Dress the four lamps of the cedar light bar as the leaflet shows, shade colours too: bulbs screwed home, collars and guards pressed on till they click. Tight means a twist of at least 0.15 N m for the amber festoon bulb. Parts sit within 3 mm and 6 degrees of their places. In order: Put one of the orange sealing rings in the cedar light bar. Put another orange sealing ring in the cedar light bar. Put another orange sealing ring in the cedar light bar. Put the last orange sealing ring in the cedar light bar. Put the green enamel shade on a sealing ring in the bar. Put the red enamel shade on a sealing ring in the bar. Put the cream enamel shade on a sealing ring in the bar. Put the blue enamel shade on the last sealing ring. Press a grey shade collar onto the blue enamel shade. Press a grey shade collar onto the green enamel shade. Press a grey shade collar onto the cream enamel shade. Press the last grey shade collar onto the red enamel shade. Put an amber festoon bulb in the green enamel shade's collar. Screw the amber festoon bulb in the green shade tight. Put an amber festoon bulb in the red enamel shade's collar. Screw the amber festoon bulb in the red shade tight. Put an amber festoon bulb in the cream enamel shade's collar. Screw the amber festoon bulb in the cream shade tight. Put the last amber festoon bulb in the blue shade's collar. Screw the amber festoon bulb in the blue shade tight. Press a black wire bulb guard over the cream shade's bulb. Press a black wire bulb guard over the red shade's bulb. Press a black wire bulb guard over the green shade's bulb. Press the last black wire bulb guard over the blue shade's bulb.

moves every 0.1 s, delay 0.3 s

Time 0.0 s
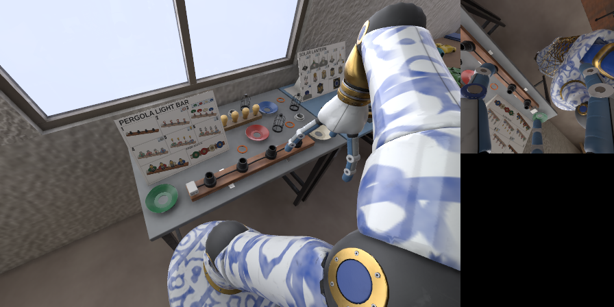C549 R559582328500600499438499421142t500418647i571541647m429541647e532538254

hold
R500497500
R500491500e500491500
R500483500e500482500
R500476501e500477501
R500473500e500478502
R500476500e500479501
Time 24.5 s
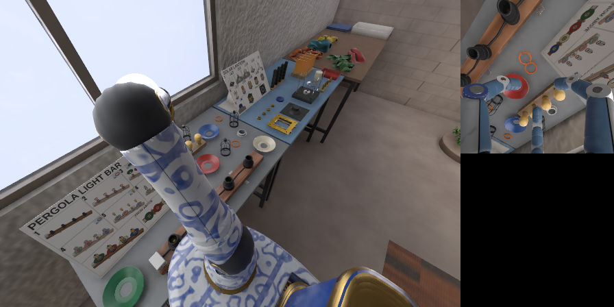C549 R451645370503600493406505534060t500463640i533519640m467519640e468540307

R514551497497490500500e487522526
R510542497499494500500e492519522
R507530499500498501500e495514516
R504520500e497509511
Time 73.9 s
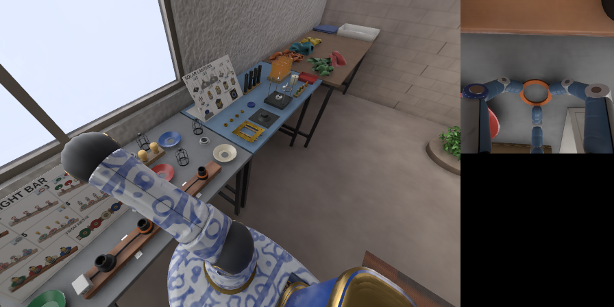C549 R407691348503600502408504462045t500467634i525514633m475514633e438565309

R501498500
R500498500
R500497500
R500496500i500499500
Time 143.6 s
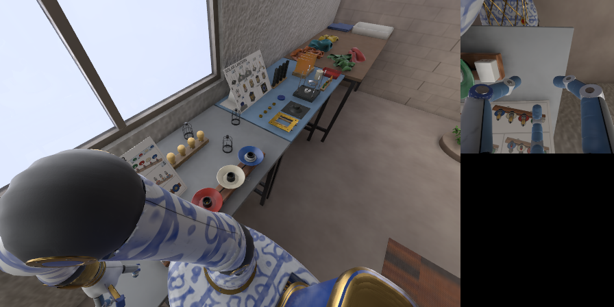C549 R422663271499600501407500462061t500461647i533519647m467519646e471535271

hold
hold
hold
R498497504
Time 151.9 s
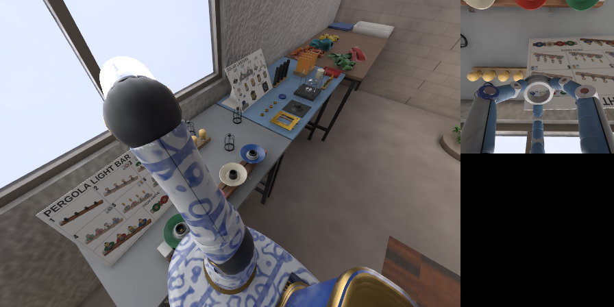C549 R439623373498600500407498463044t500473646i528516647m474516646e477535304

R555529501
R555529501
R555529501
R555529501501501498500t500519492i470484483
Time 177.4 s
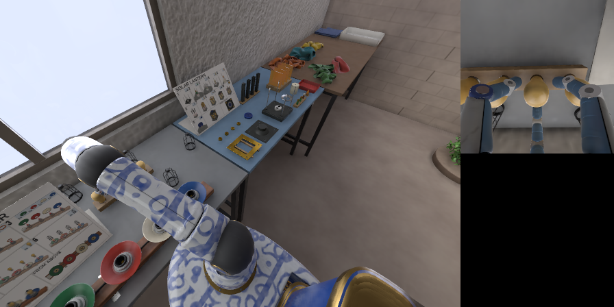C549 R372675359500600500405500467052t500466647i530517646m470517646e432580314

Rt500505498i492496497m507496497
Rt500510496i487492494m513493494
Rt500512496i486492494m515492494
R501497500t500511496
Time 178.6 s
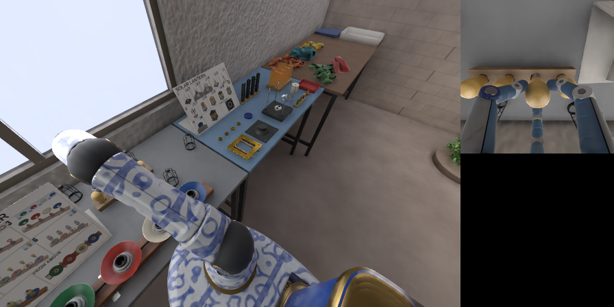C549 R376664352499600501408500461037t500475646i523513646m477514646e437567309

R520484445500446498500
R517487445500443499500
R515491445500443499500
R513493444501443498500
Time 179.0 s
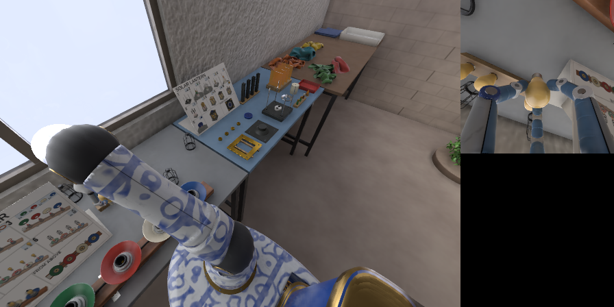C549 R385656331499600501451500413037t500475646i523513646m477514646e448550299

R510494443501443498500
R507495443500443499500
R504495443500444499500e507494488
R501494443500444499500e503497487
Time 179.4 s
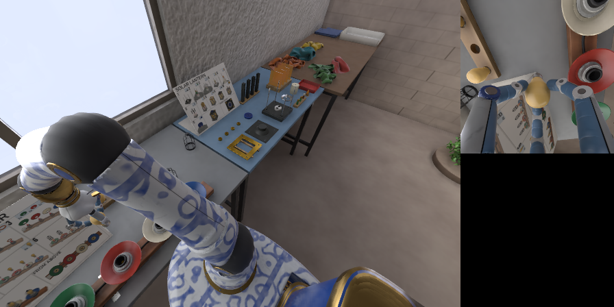C549 R391652307499600501534502406037t500475646i523513646m477514646e457542294

R499494442500444499500
R497495443500446499500
R494495443500449499500
R492496446500459500500e487508496
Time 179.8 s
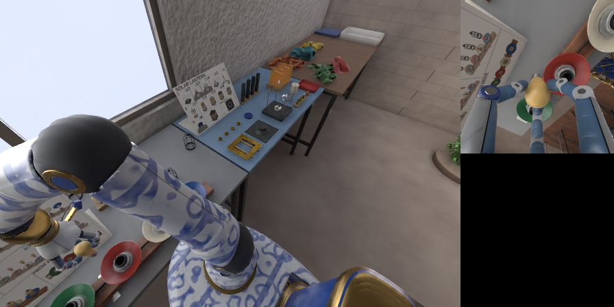C549 R392650282499600501593501462037t500475646i523513646m477514646e459540289

R492499454500473500500
R493504466499486500500
R495509478499494500500
R497510489
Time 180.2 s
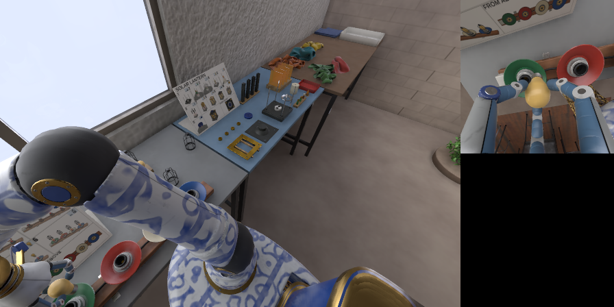C549 R389648260500600501598500522037t500475646i523513646m477514646e454543286

R499507496
hold
hold
hold
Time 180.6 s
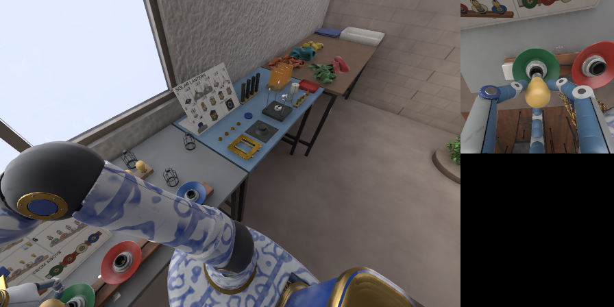C549 R387652254500600501596500528037t500475646i523513646m477514646e450546284

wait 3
R499504501
R498508502e494505505
R499509501e493506507
R499508501e494505506
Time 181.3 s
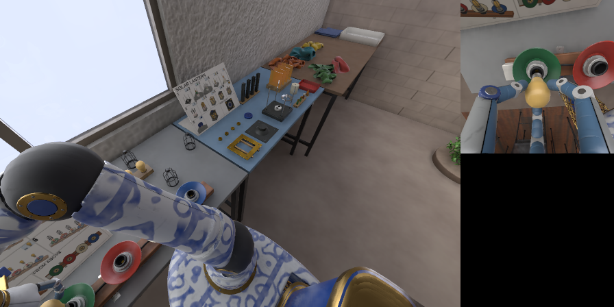C549 R387652254499600500596500527037t500475646i523513646m477514646e449546284

R500509500
R499509499
R499507499
R499505500
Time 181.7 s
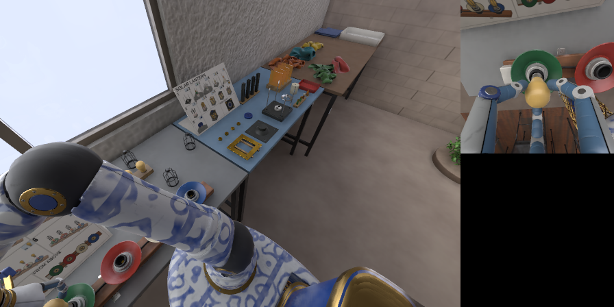C549 R387657254500600500596500527037t500475646i523513646m477514646e447549286

hold
Rm512493495
hold
hold
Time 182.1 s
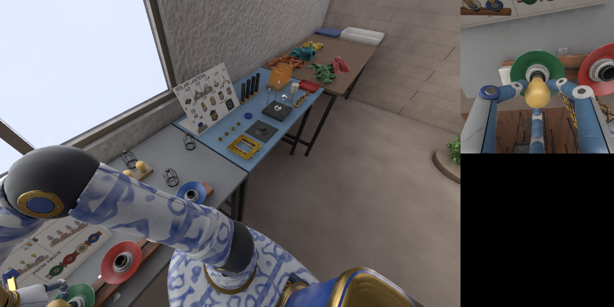C549 R386659254500600500596500527036t500474646i523513646m477513646e445550286

R500501500499523500500
R500501500499546500500
R500502500499556500500
R500501500499557500500
R500501501499557500500
R500501500499557500500
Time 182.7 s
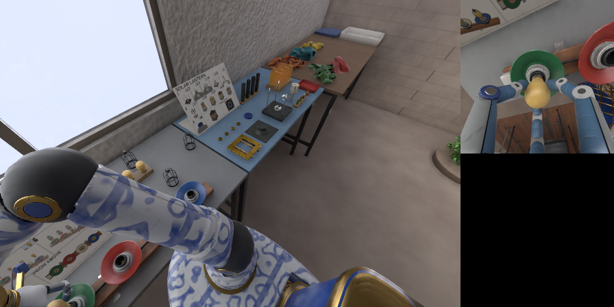C549 R386659254500600500599500485036t500474646i523512646m477513645e446549283

R500501500500557500500e504498481
R500501500500557500500
R500501500499556500500
R500501500499556500500
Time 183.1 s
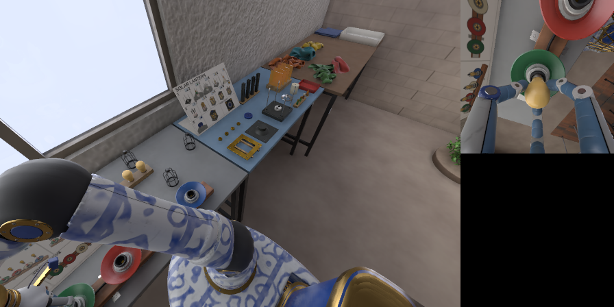C549 R386659254500600500555500416036t500474646i523512646m477513645e448548276

R500501500499557500500
R500501500500557500500
R500501500500556500500
R499501500499557501500e504501482
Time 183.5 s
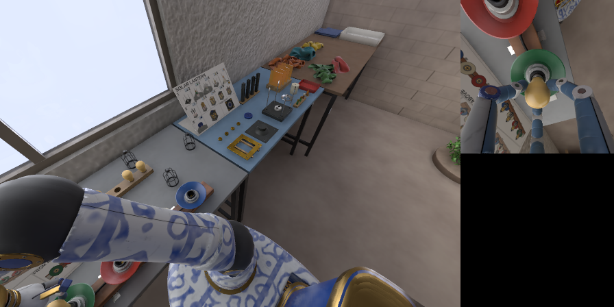C549 R386659254500600500475500403036t500474646i523512646m477513645e449547270

R500501500499557501500
R500501500499556500500
R499501500499556500500
R499501500500557500500i486493494m511492496
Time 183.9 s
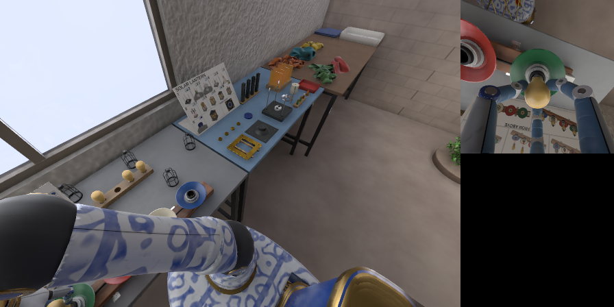C549 R386659254500600500411500454036t500474646i523512646m477513645e451548263

R500501500500557500500
R500501500499557501500
R500501501499557501500e504505482
R500501501499556500500
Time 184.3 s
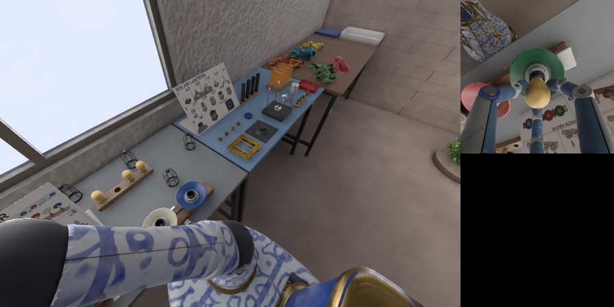C549 R386659254500600500406500535036t500474646i523512646m477513646e452549257

R500501500500556500500
R500501500500557500500
R500501500500557501500
R500501500499556501500
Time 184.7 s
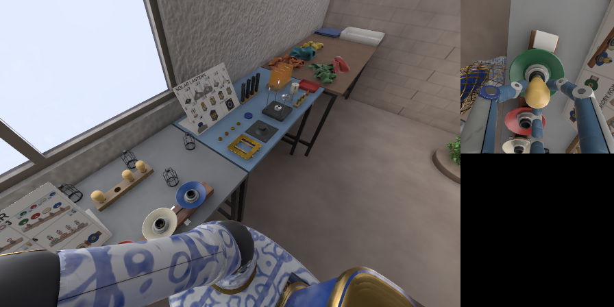C549 R386659254500600500462500593036t500474646i523513646m477513646e454551250

R501501500499556501500
R501501500499556500500e503511480
R501501500500556500500
R500501500500556500500
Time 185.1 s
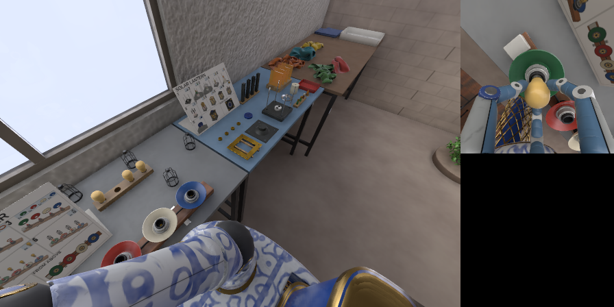C549 R386659254500600500544501590036t500474646i523513646m477513646e455553244

R500501500499556500500
R501501500499552500500
R501501500500533500500
R501500500500512500500
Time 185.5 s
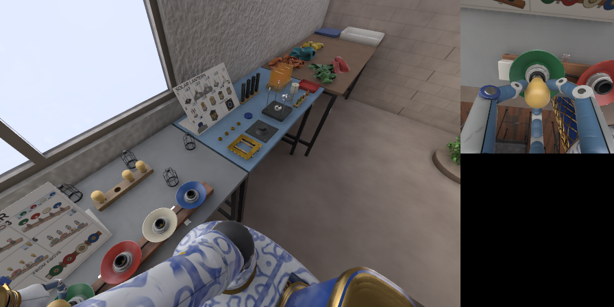C549 R386659254500600500596500528036t500474646i523512646m477513646e456558236

R500500500500502500500
hold
hold
Rt500509497i490495496m509496497
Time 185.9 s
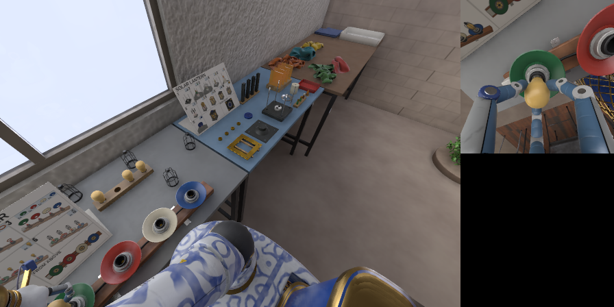C549 R386660254500600500599500488036t500474646i523512646m477512646e456560234

R501499500t500503499i497498499m503498499
Rt500499500i501500500m499500500
R500501500500496500500t500499500i501501500m499501500
R500501500500477500500t500499500i501501500m499501500
R500500500501457500500t500498500i502501500m498502500
R500499500501447500500t500496500i503501500m497502500e498490512
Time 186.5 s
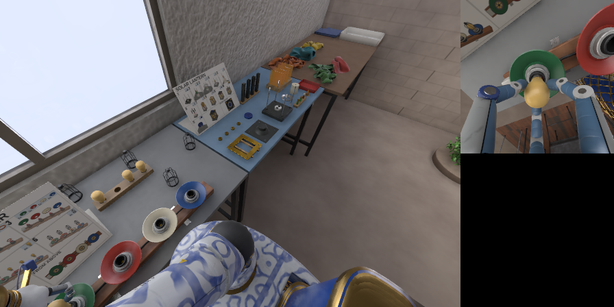C549 R386660254500600500600500490040t500472647i524513646m475513646e456560234

R500499500501445500500
R500500500500445500500i502501500
R500500501500446500500t500499500i501502500m499501500
R500499501501446500500t500499500
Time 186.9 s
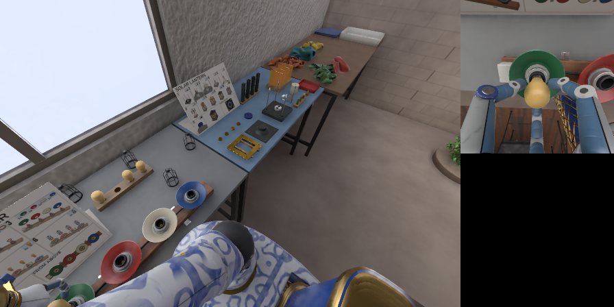C549 R386660254500600500581500558046t500469647i527514646m473515646e455556239

R500500500501445500500i501501500m499501500
R500500500501445500500
R500499500500445499500e497495514
R500499500500445499500
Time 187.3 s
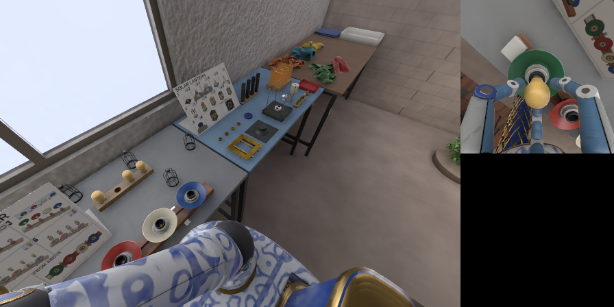C549 R386660254500600500513500599048t500468647i528516646m472516646e454552247

R500500500501445500500
R500500501501446500500
R500500501500446500500
R499500500500445500500
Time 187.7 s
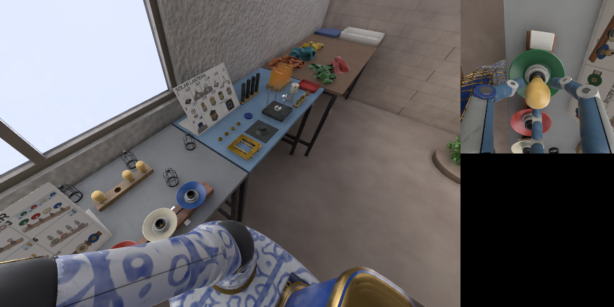C549 R386660254500600500436500577049t500467647i528516646m472516646e453550253

R500499500501445500500
R500499500501445499500
R500500500501445499500e497500512
R500500501501446500500
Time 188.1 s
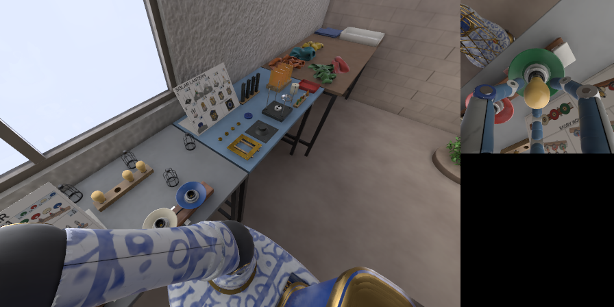C549 R386660254499600500400499506049t500467647i528516646m471516646e451548260

R501500500500446500500
R500499500500445499500
R499500501501445500500
R500500500501446500500
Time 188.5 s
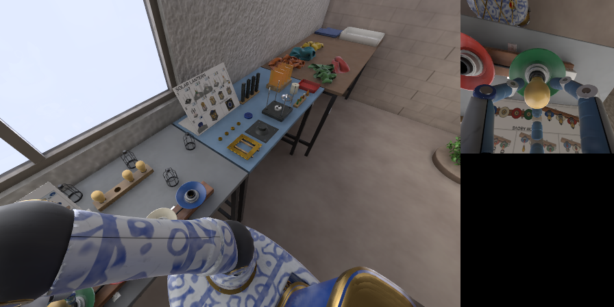C549 R386660254500600500427500432049t500467647i528516646m471516646e450547266

R501500500501446500500
R500500500501445500500e497501512
R500500500501445500500
R500500500501445500500
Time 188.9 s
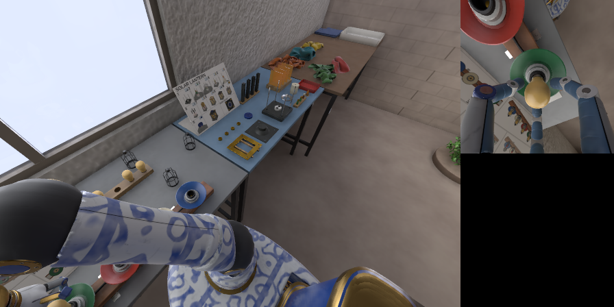C549 R386660254500600500500500400049t500467647i528516646m471516646e448548273

R501500501501445499500
R501500501500446499500
R500500500500446500500
R500500500500445500500e497502512
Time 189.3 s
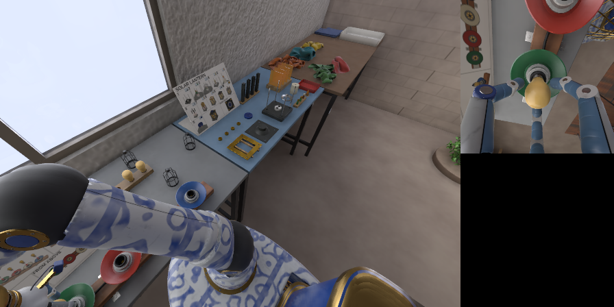C549 R386660254500600501574500432049t500467647i528516646m471516646e447548279

R500500500501449500500
R500500500501468500500
hold
hold
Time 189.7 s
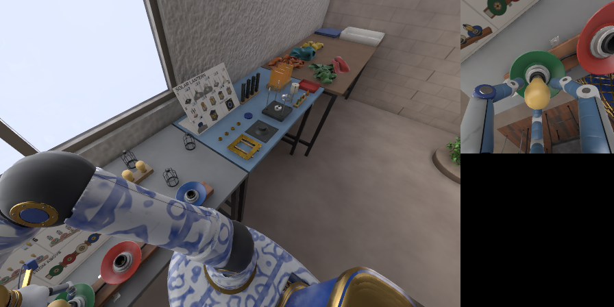C549 R386660254500600500600500505049t500467647i528516646m471516646e445550284

R500500500499500500500
hold
hold
Rt500503500i498499500m502499500
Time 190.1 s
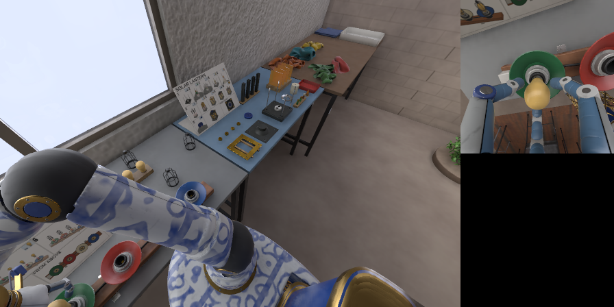C549 R386660254500600500599500515049t500467647i528516646m471516646e445550285

Rt500505500i493497500m507497500
Ri492496500m508496500
Rt500505500i496498500m504498500
Rt500505500i496498500m499500500
Rt500501500i499499500m502499500
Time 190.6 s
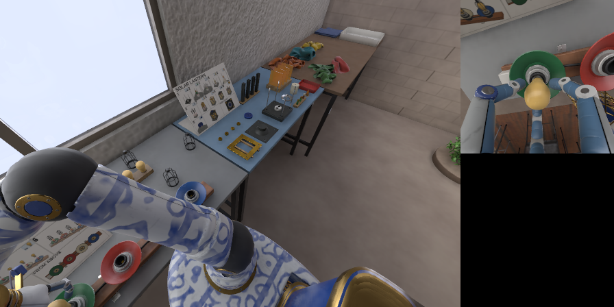C549 R386660254500600500599500515040t500471647i524514646m476514646e445550286

Rt500504498i493496497m508495497
Rt500507497i489493495m513492495
R500500500500504500500m512493495
R500499500500523500500i490494496
R500499500500544500500i490495496m511494496
R500499500500554500500t500507497i488495495
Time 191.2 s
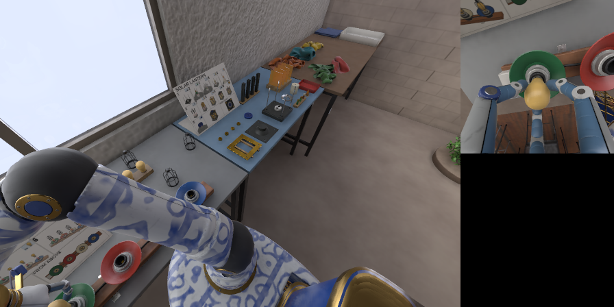C549 R386660254500600500599500515036t500474646i522512646m477513646e445550285

R500499500499556500500t500509497i487495495m512492495
R500499500499556501500t500510496i485494494m514491494
R500499500500556500500i484493493m514490493
R500499500500556500500
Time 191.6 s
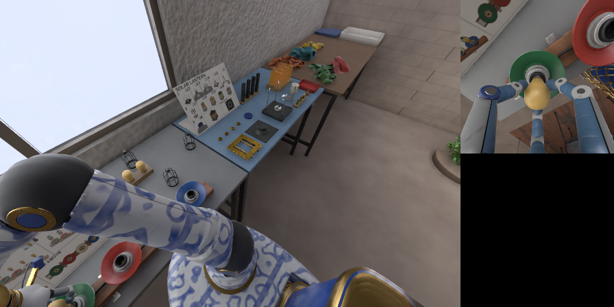C549 R386660254500600500588500453036t500474646i522512646m478514646e446549280

R500499500499556500500
R500499500499556500500e505498483
R499499500499556500500
R499498500500556501500
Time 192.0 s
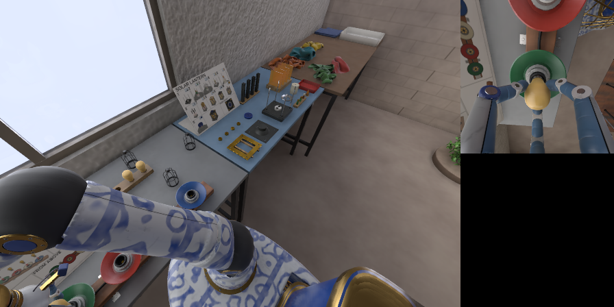C549 R387661254500600500524500403035t500475646i522512646m478513646e448548274

R499498500500556501500
R499499500499556500500i484495493
R500499500499556500500
R500498501499556501500
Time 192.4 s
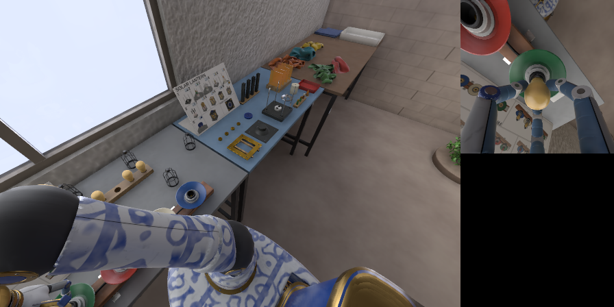C549 R387661254500600500444500417035t500475646i522512646m478513646e450548267

R500498501500556501500e505502483
R500499501499556500500
R500499500499556500500
R500498501500555500500
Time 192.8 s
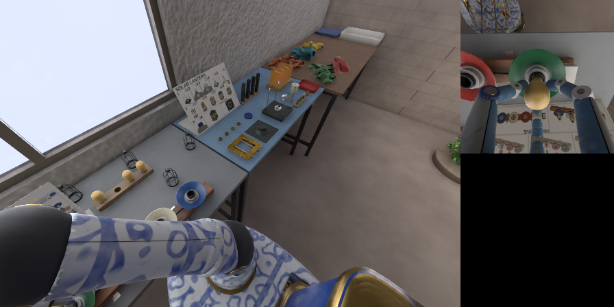C549 R387661254500600500401500486035t500474646i522512646m478513646e451549261

R500498500500556501500
R500499500500556501500e505504482
R500499501499556501500
R500498501499556500500
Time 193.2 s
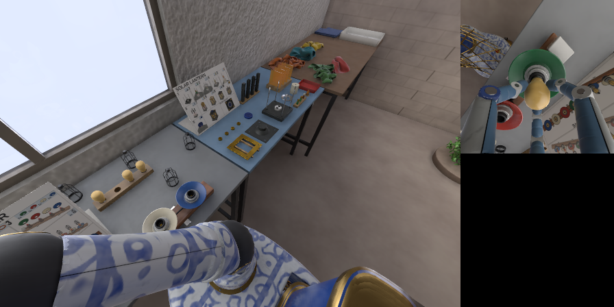C549 R386661254501600500423500564035t500474646i522512646m477513646e452550255

R501498501500556500500
R501499500500556500500
R501498500500556501500e505508480
R501498500500556501500
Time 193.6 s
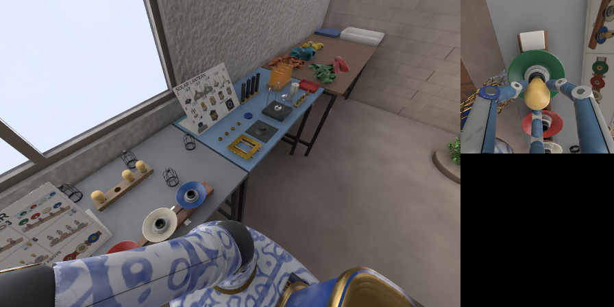C549 R386661254500600500496500600035t500474646i522512646m477512646e453552248

R501499500500556500500
R501498500499555500500
R501498500500555500500
R501499499500556500500
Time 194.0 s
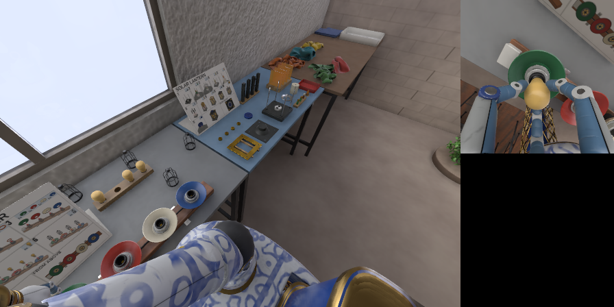C549 R386661254500600500572500570035t500474646i522512646m477513646e455556240

R501499499500552501500e503513482
R501498500500533501500
R500498500500512500500
hold
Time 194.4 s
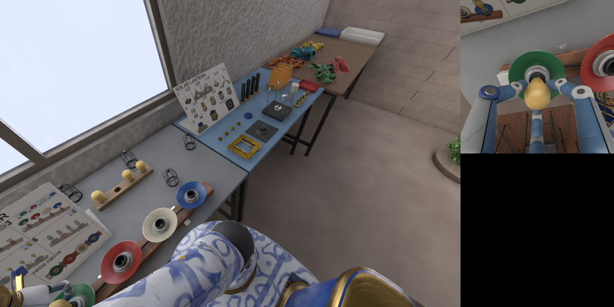C549 R386661254500600500600500495035t500474646i522512646m477513646e456561233

Rt500509497i487496495m513493495
Rt500507497i489497496m510495496
R501497499t500502499i496499499m504498499
Rt500499500i501500500m499500500
